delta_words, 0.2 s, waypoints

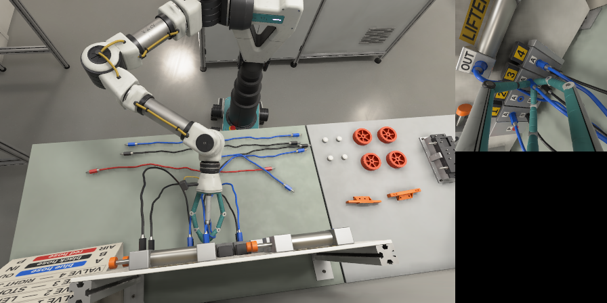R -13 785 31, -1 42 -91, 1 91 42, 8, tips 0 -8 194, 11 6 199, -4 9 197. Base. Camera 904, 6 93 37, 100 -6 0

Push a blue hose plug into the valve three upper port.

R near 4 tipaway 0 open 50t500528487i451472469m541469472 B500500500
